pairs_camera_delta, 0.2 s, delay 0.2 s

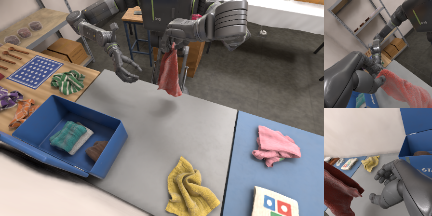R -112 -158 691, 86 44 27, -25 81 -53, 34, tips 15 22 125, 21 71 125, 4 72 126, -12 72 122, -27 74 109. L 41 -217 538, -26 33 91, 73 68 -4, 0, tips 23 -43 122, 20 -61 126, 4 -55 124, -12 -52 121, -28 -55 109. Base. Camera 1514, 0 -54 -84

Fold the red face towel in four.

R: position x=+12 y=+1 z=+5 rotation rx=+0.2 ry=+1.5 rz=-0.4 grip=+1 thumb thumb_x=+0 thumb_y=+0 thumb_z=+0 index index_x=+0 index_y=-1 index_z=+0 middle middle_x=+0 middle_y=+0 middle_z=+0 little little_x=+0 little_y=+0 little_z=+0 | L: position x=+0 y=+0 z=+0 thumb thumb_x=-5 thumb_y=-11 thumb_z=-5 index index_x=+0 index_y=+13 index_z=-4 middle middle_x=+0 middle_y=+2 middle_z=-1 ring ring_x=+0 ring_y=+0 ring_z=+0 | base forward=+0 left=+0 turn_left=+0.0
